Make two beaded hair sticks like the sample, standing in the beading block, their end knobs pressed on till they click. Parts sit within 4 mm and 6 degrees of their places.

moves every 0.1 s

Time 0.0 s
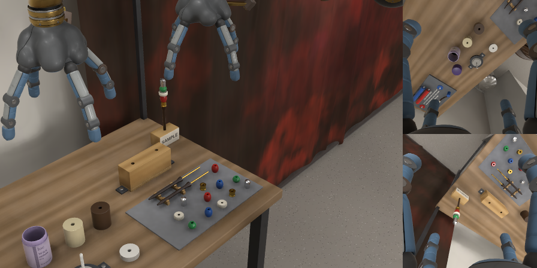C532 R501641556500600500427500432195t500390679i609500679m500609679r391500679e602583530 L433629475500600500573500568196t500610679i610500679m500390679r390500679e536564493

R502499500 L502499500
Li503500499r497500499
Li513500495r487500495
R501499499 L501499499i523500489r477500489
Li529500483r471500483
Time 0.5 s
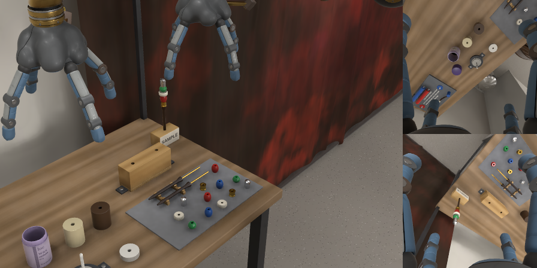C532 R501641556500600500427500432195t500390679i609500679m500609679r391500679e601583530 L433629475500600500573500568196t500610679i622500674m500390679r378500674e536564493

Li523500484r477500484
Lr488500490
Li505500495r495500495
Li505500496r495500496
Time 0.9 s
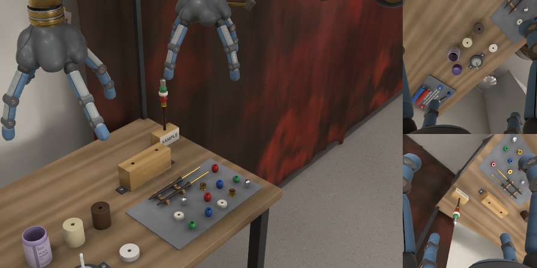C532 R501641556500600500427500432195t500390679i609500679m500609679r391500679e601583530 L433629475500600500573500568196t500610679i642500661m500390679r359500662e535564493

Li504500496m500501500r495500495
R506499505 L505499502500501500500t500494500i504500496m500506500
R513499512 L510500505500502500500t500488500m500512500
R522499521 L516501509500505500500t500488500m500512500
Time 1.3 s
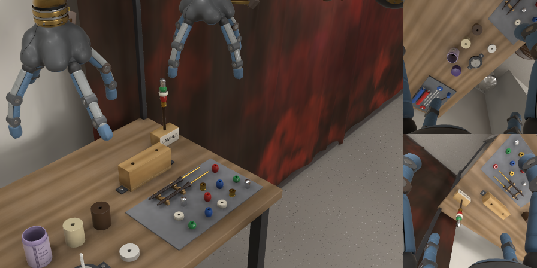C532 R504641560500600500427500432195t500390679i609500679m500609679r391500679e603584530 L435630476500600500575500566181t500600679i641500662m500400679r359500662e537564493

R531499530 L521503513500508500500t500491500m500511500
R536500534 L524506516500511500500t500494500m500511500
R536500536 L525509516500512500500t500496500m500511500
R536500536 L524512515500512500500t500495500m500511500
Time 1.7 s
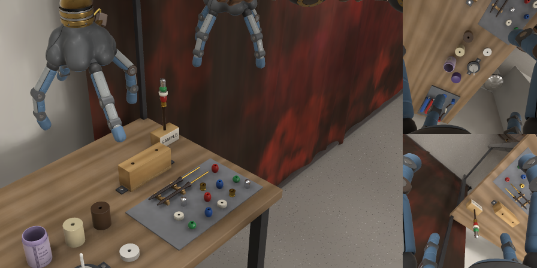C532 R519641575500600500427500432195t500390679i609500679m500609679r391500679e612587531 L445633483500600500585500553159t500592679i641500662m500413679r360500662e548569491

R535499535 L523513515500512500500t500493500m500511500
R535500535 L522514514500512500500t500492500m500511500e520506494
R535499535 L522515514501512500500t500492500m500511500
R534499534 L522515514501512499500t500492500m500512500
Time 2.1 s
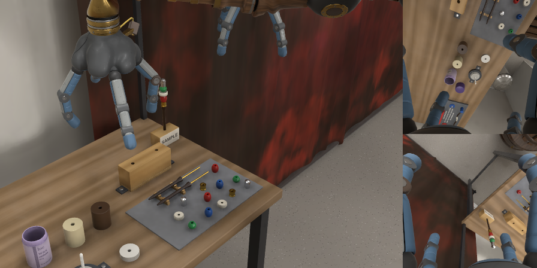C532 R535641591500600500427500432195t500390679i609500679m500609679r391500679e619589533 L455640490500600500593501536136t500582679i641500662m500427679r360500663e559572487

R533499533 L522516513500511499500t500492500m500512500
R527499527 L522516513500511500500t500492500m500512500
R519499519 L521517513500512500500t500492500m500512500
R511499510 L521517513501512499500t500492500m500512500
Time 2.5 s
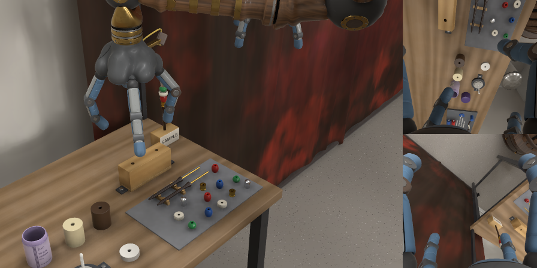C532 R546641602500600499427500432195t500390679i609500679m500609679r391500679e623589535 L465648496500600499598500518111t500572679i641500662m500441679r360500663e567576481

L520518512501512499500t500489500m500512500
L519519512500512500500t500488500m500513500
R500499498 L520518512500512500500t500488500m500513500
L520518512500512500500t500487500m500513500
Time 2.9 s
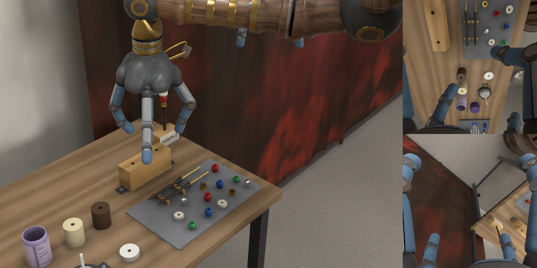C532 R546641603500600500427500432195t500390679i609500679m500609679r391500679e623589535 L473655502500600499600500501085t500559679i641500662m500454679r360500663e574580475

L520519512501512500500t500487500m500513500
L520519512501512499500t500487500m500513500
L519519511500512500500t500487499m500513499
L519520511500512500500t500487499m500514499
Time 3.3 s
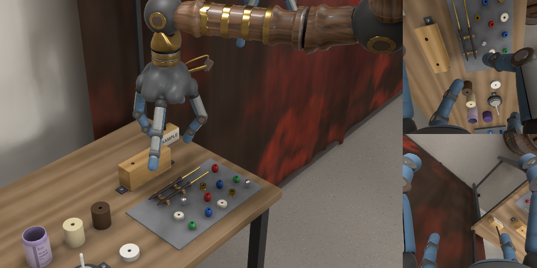C532 R546641603500600500427500432195t500390679i609500679m500609679r391500679e623589535 L482665508500600499598500480049t500540679i641500662m500472679r360500663e578582469

L519520512501512500500t500487500m500513500e504503494
L518520511501512500500t500489500m500505500
L518520511500512500500t500488500m500506499
L518521511500512499500t500488500
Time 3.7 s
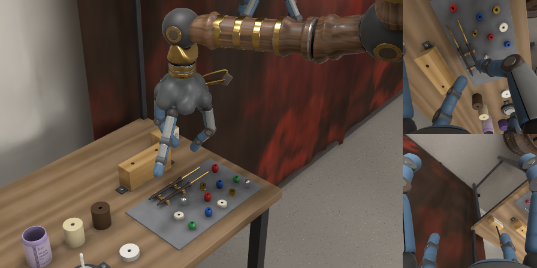C532 R546641603500600500427500432195t500390679i609500679m500609679r391500679e623589535 L490675514500600499592500462024t500525679i641500662m500481679r360500663e581584465

L518521511501512499500t500497498i504500496m500507497r495500495
L517522510501511500500t500487492i502500498m500523487r497500498
L517522510500511500500t500496500i505500495m500499501r494500495
L517522509500512500500t500492497i504500497m500508495r496500497
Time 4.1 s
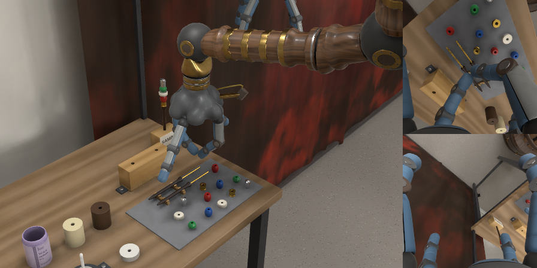C532 R546641603500600500427500432195t500390679i609500679m500609679r391500679e623589535 L497684518500600499585500448000t500514675i640500663m500495672r357500661e580586461

L516522509501512500500t500486492i501500499m500517487r502500502
L514522508501511500500t500502503i505500495m500492504r498500498
L513521507501510500500t500500501i502500498m500500501r499500499
L509517504501508500500t500505503i492500506m500492505r506500505
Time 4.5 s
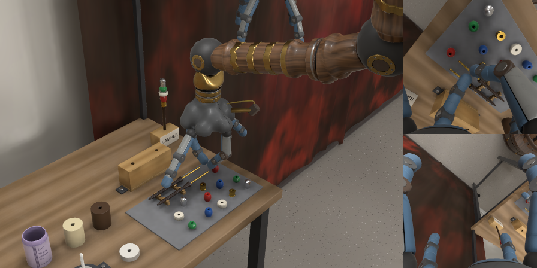C532 R546641603500600500427500432195t500390679i609500679m500609679r391500679e623589535 L504695523500600500574500433001t500513676i644500660m500492674r356500659e578587459

L505512502501505500500t500503502i502500498m500493504r499500499
L502507500t500504503m500491505r497500497
hold
L500500499500500500500m500497501
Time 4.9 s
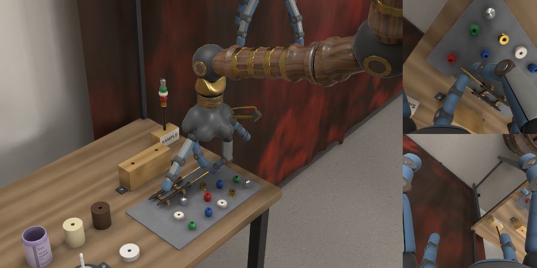C532 R546641603500600500427500432195t500390679i609500679m500609679r391500679e623589535 L505698523500600500572500431014t500517679i645500658m500484679r355500658e577588458

Lm500499500r499500499
hold
L501499498
hold
R500498497
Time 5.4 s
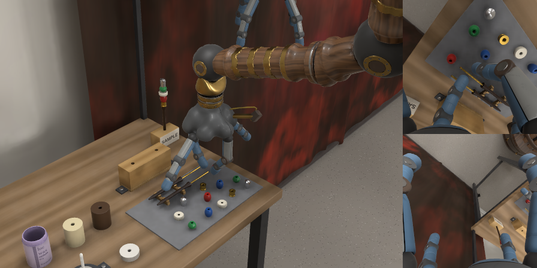C532 R546641603500600500427500432195t500390679i609500679m500609679r391500679e623589535 L505698523500600500572500431014t500517679i645500658m500483679r354500657e577588458

hold
hold
L499500499
L495506501
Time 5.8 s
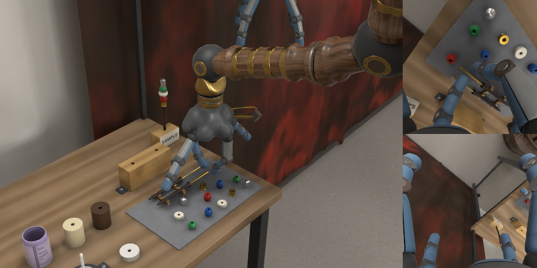C532 R546641602500600500427500432195t500390679i609500679m500609679r391500679e623589535 L505698523500600500572500431014t500517679i645500658m500483679r354500657e577588458

L491513503500499500500
L492516502500498500500
L497516500
L500512499
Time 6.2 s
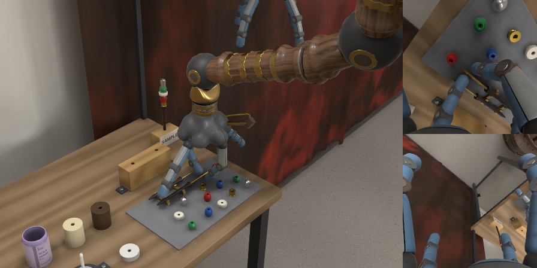C532 R546641602500600500427500432195t500390679i609500679m500609679r391500679e623589535 L502704525500600499573499432014t500517679i645500658m500483679r354500657e571587463

L501508498
hold
L500506498m500499501
hold
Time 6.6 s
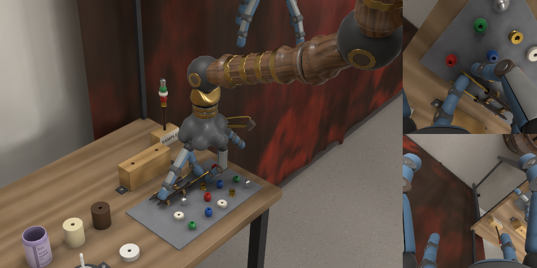C532 R547640602500600500427500432195t500390679i609500679m500609679r391500679e623589535 L502706525500600500573500432012t500516678i645500658m500484678r354500657e570587463

Lt500501501m500498501
hold
L500502499m500498502
L499498499t500501502m500497502e502499503
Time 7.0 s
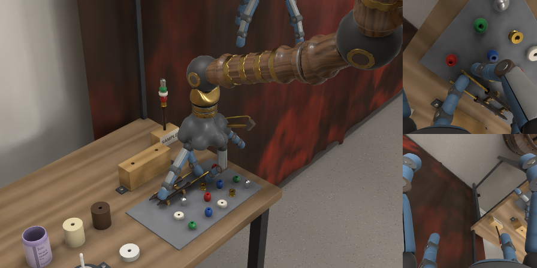C532 R546641602500600500427500432195t500390679i609500679m500609679r391500679e623589535 L502705525500600499573499432012t500516678i645500658m500484678r354500657e570587463

hold
Lt500501501
Lm500499500
Lt500501500m500501500
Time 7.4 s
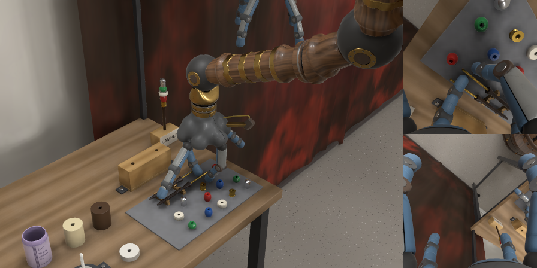C532 R546641602500600500427500432195t500390679i609500679m500609679r391500679e623589535 L502705525500600499573499432015t500517680i645500658m500482680r354500657e571587464

Lt500496499m500504499
Lt500493499m500506499
Lm500506499
Lt500495500m500505500
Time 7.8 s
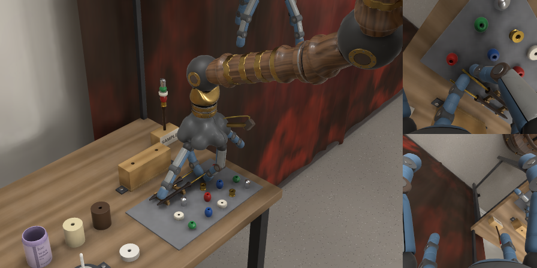C532 R546641602500600500427500432195t500390679i609500679m500609679r391500679e623589535 L502705525500600500573500432005t500511679i645500658m500487679r354500657e571587464

Lt500495500m500505500
Lt500499499m500501499
Li498500502m500501498r502500502
Lr503500503
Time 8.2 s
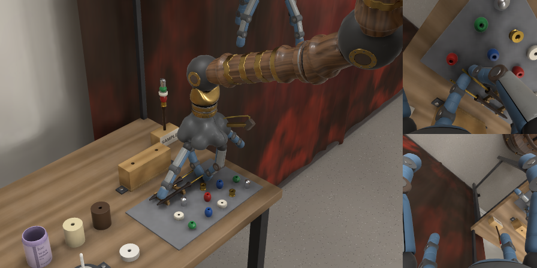C532 R546640602500600500427500432195t500390679i609500679m500609679r391500679e623589535 L502705525500600500573500432002t500510679i645500658m500488679r354500657e571587463

Li497500503m500501499r503500503
Lr503500502
Li498500502r501500501
Lr501500501
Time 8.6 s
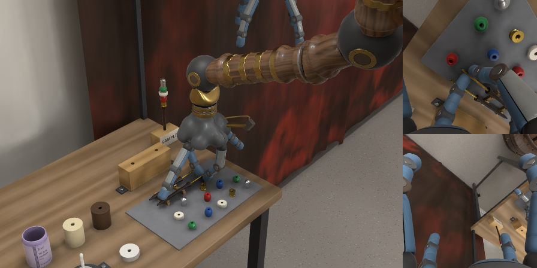C532 R546640602500600500427500432195t500390679i609500679m500609679r391500679e623589535 L502705525500600500573500432002t500510679i642500661m500488678r357500660e571587463

hold
L500498498r500500499
Lr499500499
L501499498r500500499
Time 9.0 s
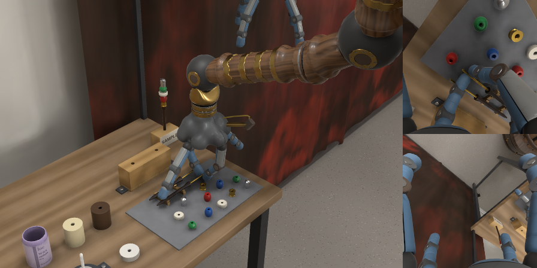C532 R546640602500600500427500432195t500390679i609500679m500609679r391500679e623589535 L502705525500600500573500432002t500510679i642500661m500488678r357500660e572587463

Lr501500501
hold
hold
L500496498
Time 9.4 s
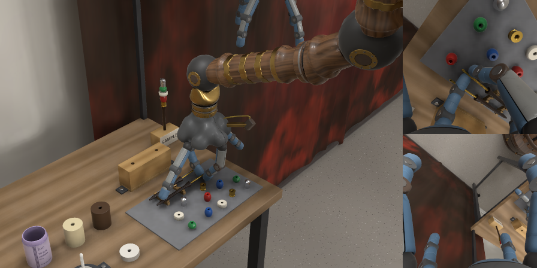C532 R546641602500600500427500432195t500390679i609500679m500609679r391500679e623589535 L502705525500600500573500432002t500510679i642500661m500488678r359500661e572587463

L500491498
L499483497
L497475495
L494467492
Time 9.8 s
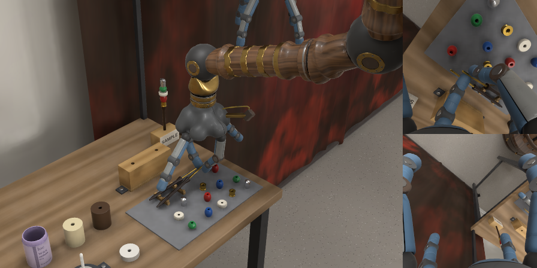C532 R546641602500600500427500432195t500390679i609500679m500609679r391500679e623589535 L501698524500600500573500432002t500510679i642500661m500488678r359500662e575587461

L491462488e509500496
L487459484499500501500e507499497
L482459479e502500496
L478463474498500501500e497502496
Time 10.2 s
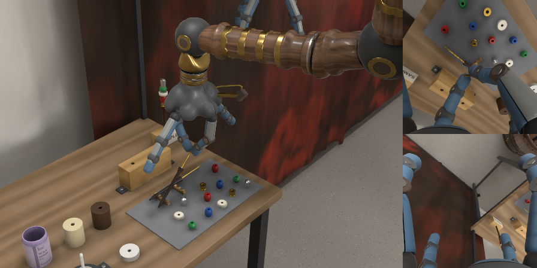C532 R546640602500600500427500432195t500390679i609500679m500609679r391500679e623589535 L495680517498600499573501432002t500510679i642500661m500488678r359500662e578588457

L475468470497500501500
L473474469497500502500
L473480470497500502500
L477485473497500502500
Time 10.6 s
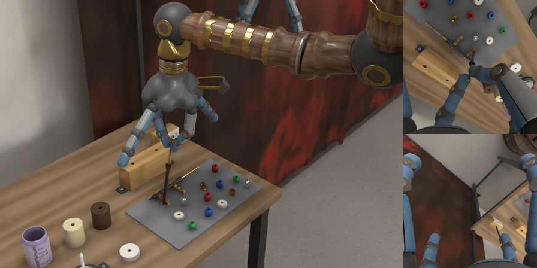C532 R546640602500600500427500432195t500390679i609500679m500609679r391500679e623589535 L482668503495600495573500431002t500510679i642500661m500488678r359500662e575590453

L481489477
L487491484
L492492490499500501500
L496494494m500501500
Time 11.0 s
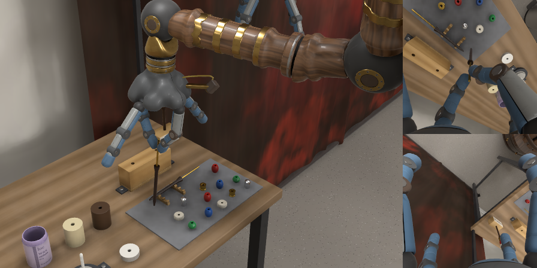C532 R546640602500600500427500432195t500390679i609500679m500609679r391500679e623589535 L476664497494600494573500431002t500510679i642500661m500488678r359500662e572591451

L499496496
hold
hold
hold
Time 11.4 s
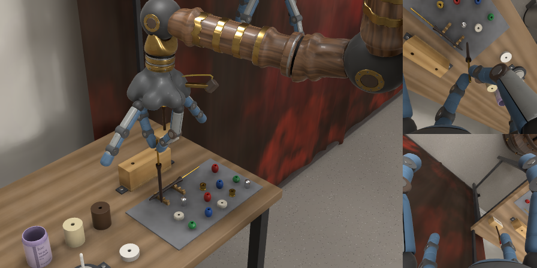C532 R546640602500600500427500432195t500390679i609500679m500609679r391500679e623589535 L476663497494600494573500431003t500510679i642500661m500488679r359500662e572591451

hold
L501497499t500498499m500503498
L501494500t500495498i497500502m500508496r504500503
L500488503t500494497i493500505m500509495r508500506
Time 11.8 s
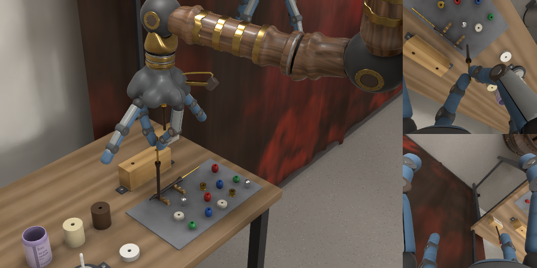C532 R546640602500600500427500432195t500390679i609500679m500609679r391500679e623589535 L476661497494600493573500431000t500509678i640500663m500489678r361500663e572591451

L499482507501500499500i492500506r508500506
L499478514i492500506r508500506
L498476521501499499500i492500505r508500505e495490527
L497477529502499498500i492500505r508500505e494486535
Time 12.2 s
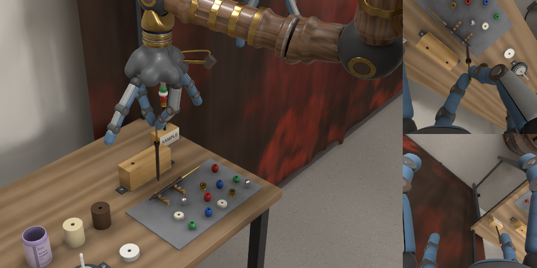C532 R546640602500600500427500432195t500390679i609500679m500609679r391500679e623589535 L475652505496600495573500432000t500509678i629500670m500490678r371500670e571589458

L496480534i492500505r508500505e492484537
L496486537502499499500i492500505r508500504
L496491539502499499500
L496495537502500499500
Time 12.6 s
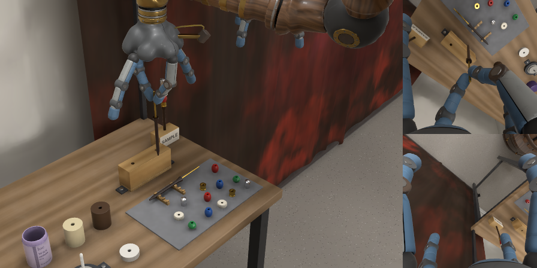C532 R546641602500600500427500432195t500390679i609500679m500609679r391500679e623589535 L473647521498600497574499433000t500509678i622500675m500490678r380500675e567582474

L497498534502500499500i498500501r505500502
L497500527502500499500
L498500519502500500500
L500500511
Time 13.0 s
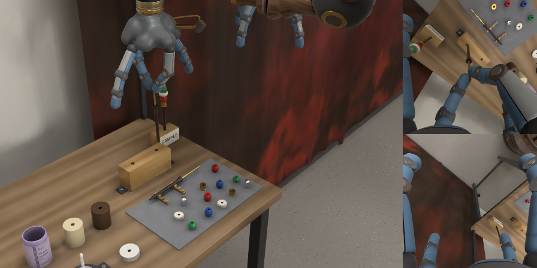C532 R546641602500600500427500432195t500390679i609500679m500609679r391500679e624589534 L472647535500600499574499433000t500509678i620500676m500490678r384500677e563576482

L500500504
L501500501501500500500
hold
hold
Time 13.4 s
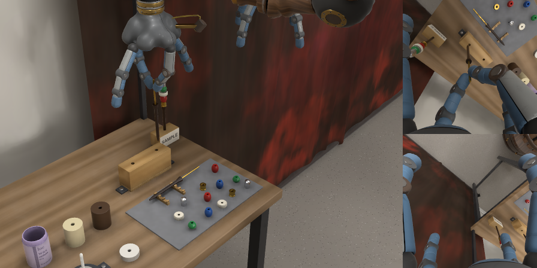C532 R546640602500600500427500432195t500390679i609500679m500609679r391500679e624589534 L472647536500600500574500433000t500509678i620500676m500490678r384500677e563576483

L500499498
hold
L500500498
L499501498
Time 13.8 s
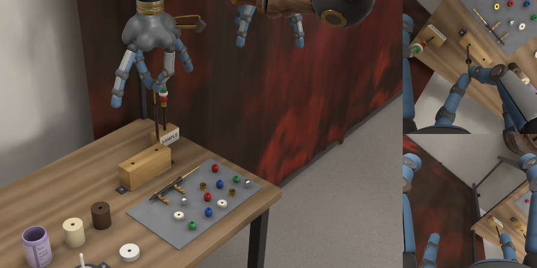C532 R546641602500600500427500432195t500390679i609500679m500609679r391500679e624589534 L472647536500600500574500433000t500509678i620500676m500490678r384500677e563576483

L498502497
L497503497
L496504496
L496504496e495497504
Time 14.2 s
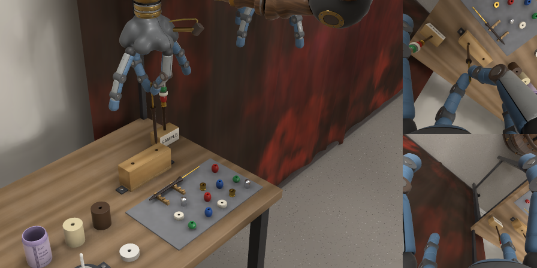C532 R546641602500600500427500432195t500390679i609500679m500609679r391500679e624589534 L471649535500600500574500433000t500509678i620500676m500490678r384500677e561576483

L497503497
L499502498
hold
L500499498
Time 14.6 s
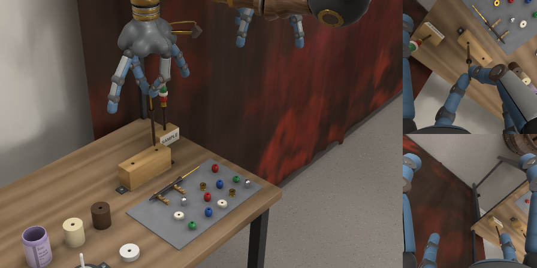C532 R546641602500600500427500432195t500390679i609500679m500609679r391500679e624589534 L470650534500600500574500433000t500509678i620500676m500490678r384500677e561576483

hold
hold
L501500499
L502501499
